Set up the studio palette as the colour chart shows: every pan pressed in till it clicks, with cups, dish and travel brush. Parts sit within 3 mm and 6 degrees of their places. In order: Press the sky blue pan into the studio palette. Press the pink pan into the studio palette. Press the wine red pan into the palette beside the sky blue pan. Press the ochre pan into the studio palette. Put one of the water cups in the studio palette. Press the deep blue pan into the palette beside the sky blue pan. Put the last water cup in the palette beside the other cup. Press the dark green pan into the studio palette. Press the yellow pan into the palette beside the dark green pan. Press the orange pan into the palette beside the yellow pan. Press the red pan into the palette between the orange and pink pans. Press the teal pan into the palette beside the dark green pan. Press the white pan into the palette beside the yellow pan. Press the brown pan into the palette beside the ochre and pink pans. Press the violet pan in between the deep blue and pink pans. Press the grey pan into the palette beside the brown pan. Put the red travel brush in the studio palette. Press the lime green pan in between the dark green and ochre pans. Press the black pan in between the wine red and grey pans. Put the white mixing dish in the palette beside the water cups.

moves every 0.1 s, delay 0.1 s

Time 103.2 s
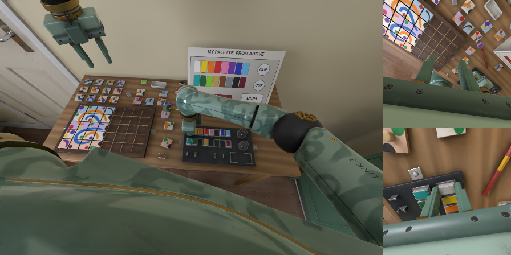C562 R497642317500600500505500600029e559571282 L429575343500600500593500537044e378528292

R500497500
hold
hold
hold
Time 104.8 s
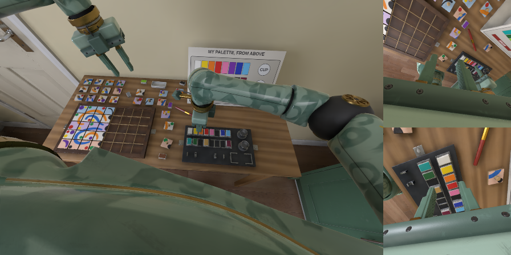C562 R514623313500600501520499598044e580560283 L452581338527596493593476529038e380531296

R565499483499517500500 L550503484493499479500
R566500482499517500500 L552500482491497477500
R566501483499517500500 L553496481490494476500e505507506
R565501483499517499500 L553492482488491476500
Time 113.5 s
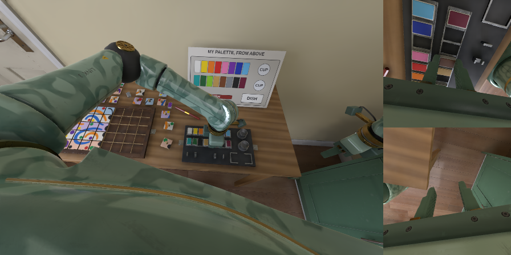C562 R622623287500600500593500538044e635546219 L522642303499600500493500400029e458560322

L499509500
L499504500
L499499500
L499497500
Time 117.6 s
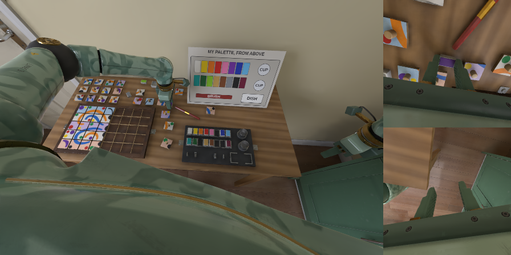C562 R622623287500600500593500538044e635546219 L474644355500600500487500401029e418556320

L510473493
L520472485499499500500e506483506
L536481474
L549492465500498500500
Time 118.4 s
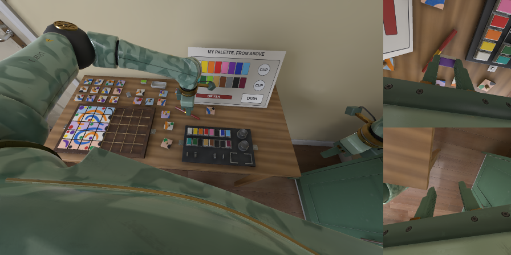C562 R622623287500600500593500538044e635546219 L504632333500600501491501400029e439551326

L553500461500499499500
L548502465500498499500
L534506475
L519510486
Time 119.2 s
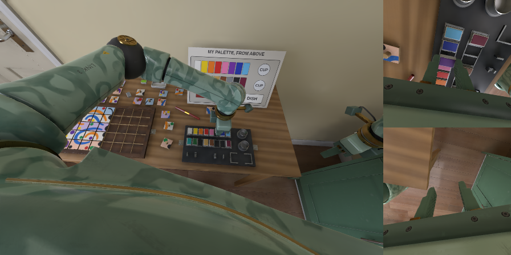C562 R622623287500600500593500538044e635546219 L529637315500600500494500400029e461557322

hold
L500506499
L500511499
L500512500
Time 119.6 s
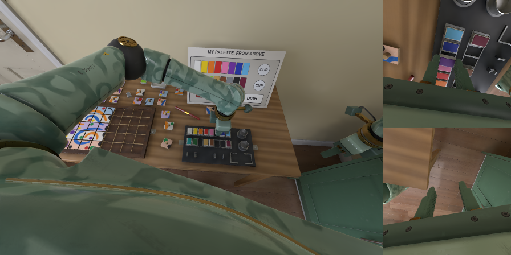C562 R622623287500600500593500538044e635546219 L529639315500600500494500400029e461558322

L500511500
L499510500
L499511500
L500504500
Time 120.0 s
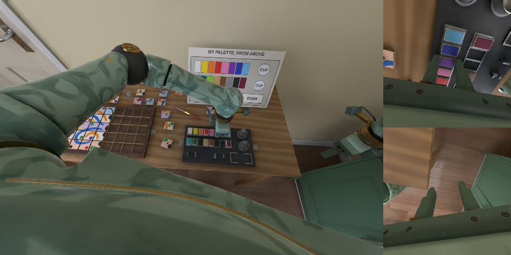C562 R622623287500600500593500538044e635547220 L529642315501600500494500400029e462560322

L500498500
L500497500
hold
hold
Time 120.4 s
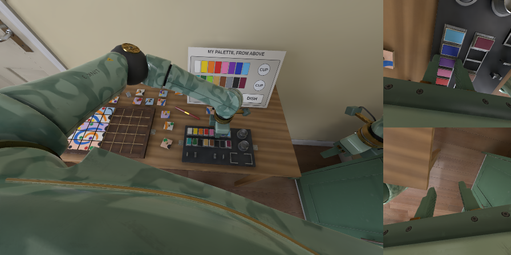C562 R622623287500600500593500538044e635546219 L529642315500600500494500400029e461560321

hold
L500497500500500500510
L500497500500500500508
hold
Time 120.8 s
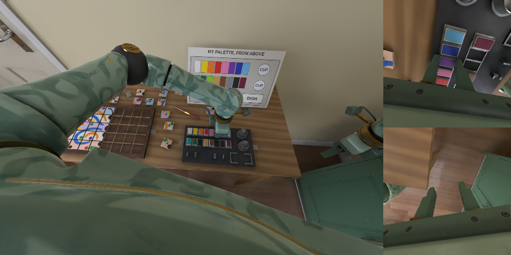C562 R622623287500600500593500538044e635546219 L529641315500600500494500400039e461559321

hold
L499499500
L499494500
L498488500
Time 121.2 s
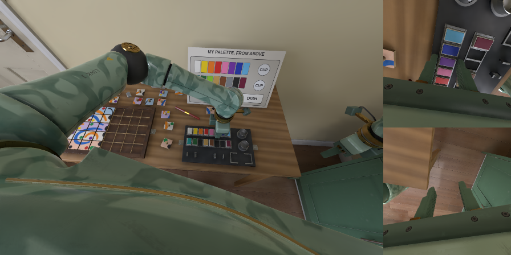C562 R622623287500600500593500538044e635546219 L529641315500600500494500400037e461559322

L491483504500499500500
L480483510500497500500e480483509
L463489519500494500500
L450495525500492500500
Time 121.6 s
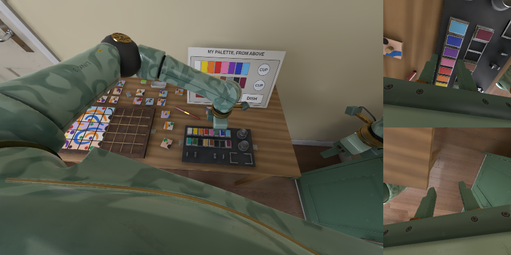C562 R622623287500600500593500538044e635546219 L523634318501600500497500400037e452553325

L444499528500491500500
L443500529500491501500
L443500529500491501500
L442499529500491500500
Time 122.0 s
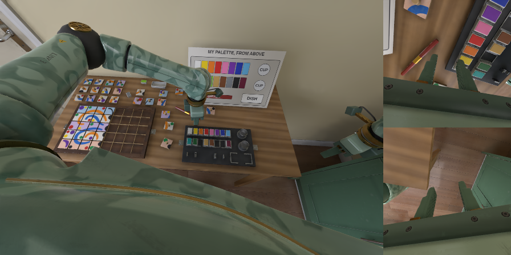C562 R622623287500600500593500538044e635546219 L502633329501600500508500400037e434551326

L442500529500491500500
L442500529500491501500
L442500529500490501500
L443499529500490501500
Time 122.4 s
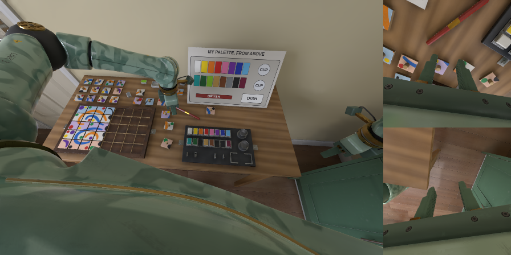C562 R622623287500600500593500538044e635546219 L477633342501600500522500402037e414549321

L443499529500491500500
L442500530500491500500
L442500529500491501500e480494488
L443499529500491501500
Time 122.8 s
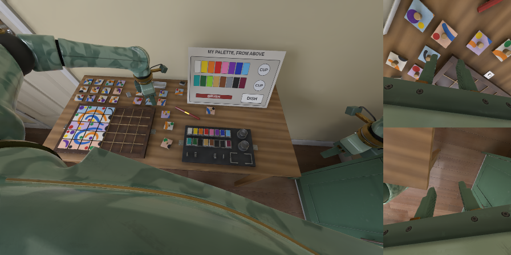C562 R622623287500600500593500538044e635546219 L452633355501600500536500407037e400547314

L443500529501491500500
L444502528501491500500
L453505523500492501500
L465508517500494501500
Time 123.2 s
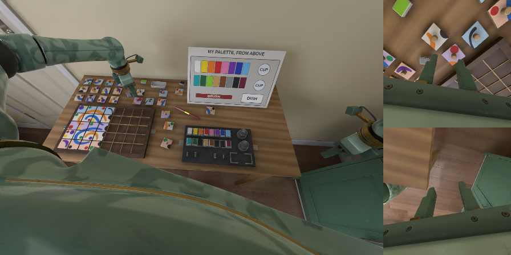C562 R622623287500600500593500538044e635546219 L425634369501600500549500413037e395548310

L481509510
L493508504
hold
hold
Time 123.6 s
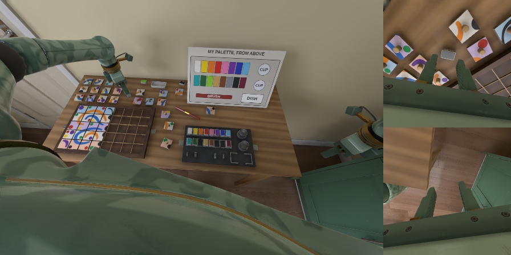C562 R622623287500600500593500538044e635546219 L417638372500600500552500415037e397550311

L501499500501499500500
hold
L500500500500500500500
hold
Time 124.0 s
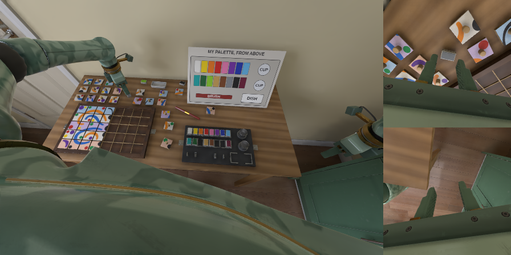C562 R622623287500600500593500538044e635546219 L417638372500600501553500415037e396550310

hold
L502505499
L502511499
L501513499
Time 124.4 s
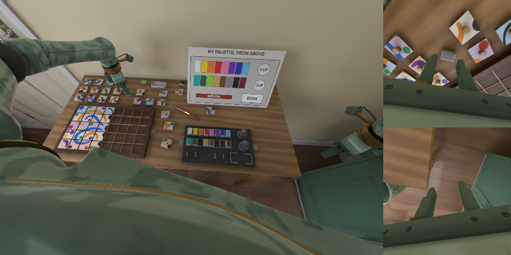C562 R622623287500600500593500538044e635546219 L418639372500600500553500415037e397551311

L501512500
L500507500
L499504499500500500463
hold
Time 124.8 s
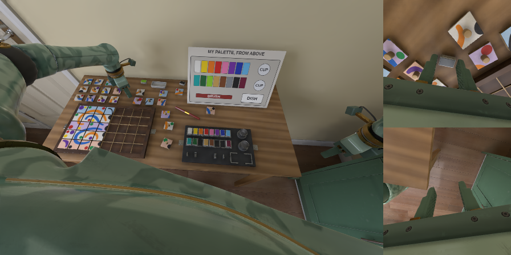C562 R622623287500600500593500538044e635546219 L418643372500600500553500415037e399553311

hold
hold
L500498500
L500490500
L502480499
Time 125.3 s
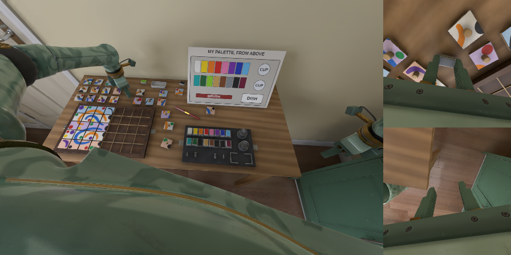C562 R622623287500600500593500538044e635546219 L418642372500600500553500415029e398552311

L510473493500502500500e490482497
L522472486500504500500
L538481475499506500500
L552492467499508500500
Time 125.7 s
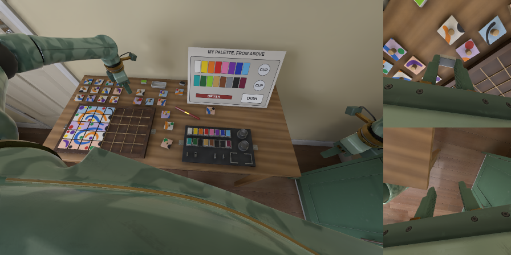C562 R622623287500600500593500538044e635547219 L427632366500600501548501412029e394546309

L559499463499509500500
L561500461499510500500
L561500461499510500500e518500513
L561500461499510499500e524501516
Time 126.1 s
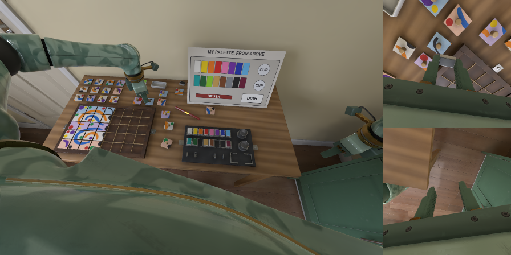C562 R622623287500600500593500538044e635546219 L453632350499600501535501406029e399546313

L561500461499510499500e529503517
L560500461500510500500e536505518
L560500461500510500500e542506518
L561500461500510499500e547507517
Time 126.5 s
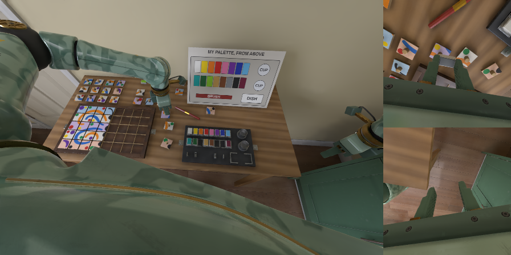C562 R622623287500600500593500538044e635547219 L479632334499600501521501402029e414548321

L561500461499510499500
L560500462499510500500
L559499462500510500500
L559499462500509499500
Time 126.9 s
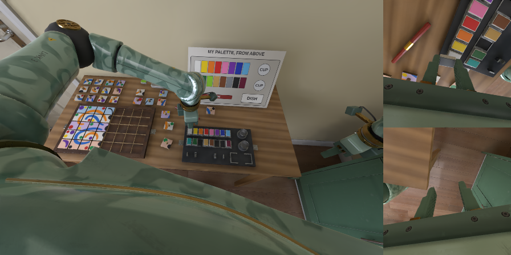C562 R622623287500600500593500538044e635546219 L505632317499600500506500400029e438551326

L557501463500509499500
L551503467500508499500
L535506477500506499500
L519509488500503499500
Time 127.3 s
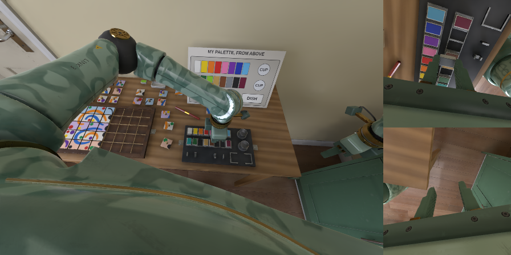C562 R622623287500600500593500538044e635546219 L526633304499600500495500400029e461554323

L507510495
L501508499
L500504500500501500500
hold
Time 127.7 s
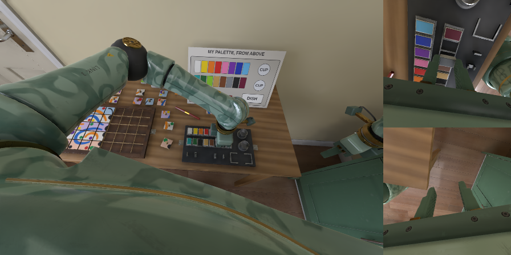C562 R622623287500600500593500538044e635546219 L528637302500600500494500400029e463557322

L499500500500500500500
L499500500
hold
L500505500
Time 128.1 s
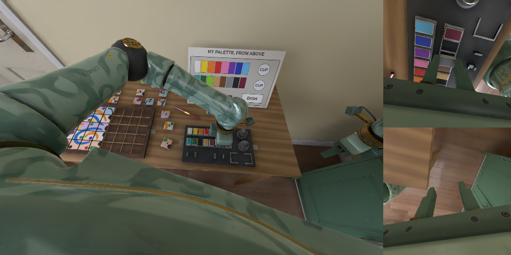C562 R622623287500600500593500538044e635546219 L528637303500600500493500400029e463557322

L499510500
L499511500
L499511500
L499510500
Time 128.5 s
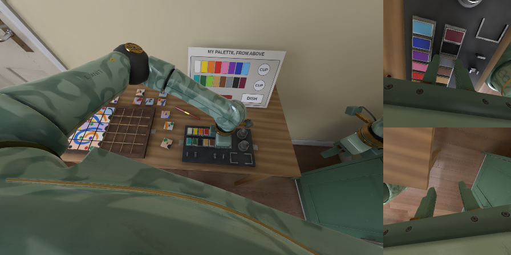C562 R622623287500600500593500538044e635546219 L528641303500600500493500400029e463560321

L499510500
L500505500
L499499500
L499497500
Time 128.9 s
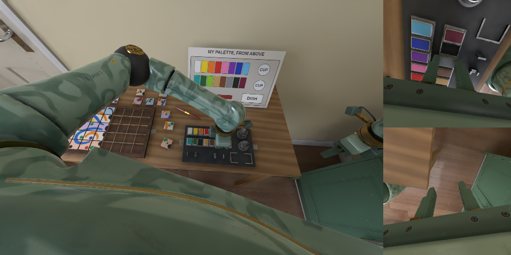C562 R622623287500600500593500538044e635546219 L528641303500600500493500400029e463560321

hold
hold
hold
L500497500500500501510
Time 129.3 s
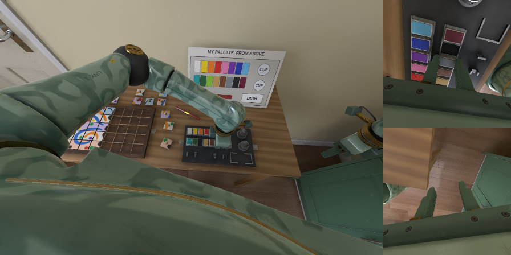C562 R622623287500600500593500538044e635546219 L528641302500600500493500400029e463560321

L500497500500500501508
hold
L499499499500500500500
L499499500
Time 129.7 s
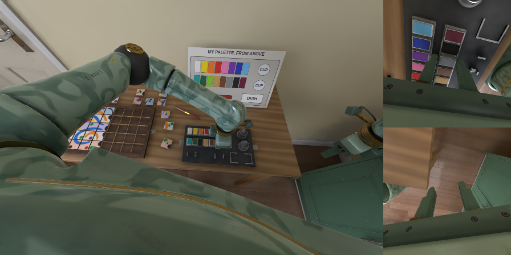C562 R622623287500600500593500538044e635546219 L528641303500600500493500400037e463559321

L499494500
L499488501
L494484508500503500500
L486484517500506500481
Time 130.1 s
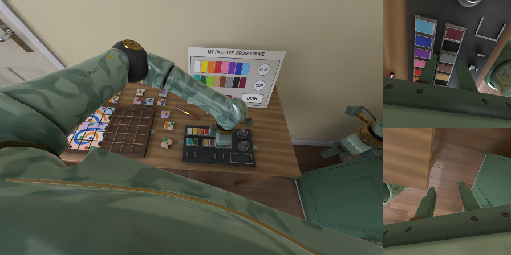C562 R622623287500600500593500538044e635546219 L527636304500600501492501400037e461556323

L476489530500509500500
L467495541500513500500
L463499546500515500500
L462500547500515500500
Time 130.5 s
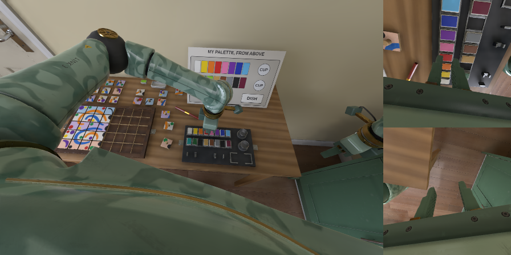C562 R622623287500600500593500538044e635546219 L514633320500600501474501403018e446554325

L462501548500515500500
L463502546500515500500
L468504539500513500500
L476507529500510500500
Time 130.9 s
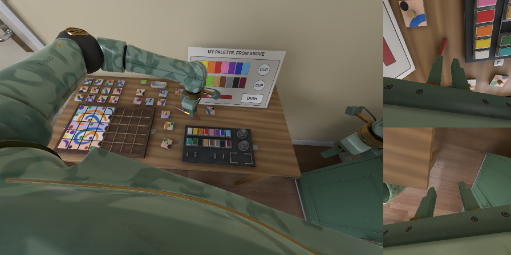C562 R622623287500600500593500538044e635546219 L500634338500600500456500410018e435554325

L487508516500506500500
L495506506
L499503501
hold
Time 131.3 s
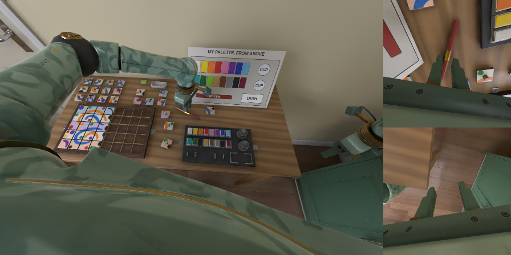C562 R622623287500600500593500538044e635546219 L495637344500600499449500414018e430555324

hold
hold
L500507499
L500515498
L499517498
